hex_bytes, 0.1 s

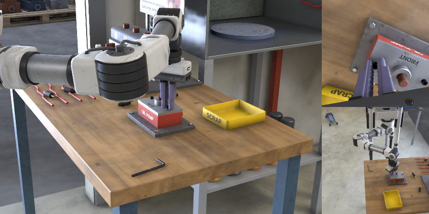R 23 454 1211, 0 100 1, -90 0 43, 8. Base. Camera 528, 0 36 93, 100 -1 0

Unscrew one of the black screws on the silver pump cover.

8047FB7FA80A809854C95800800800
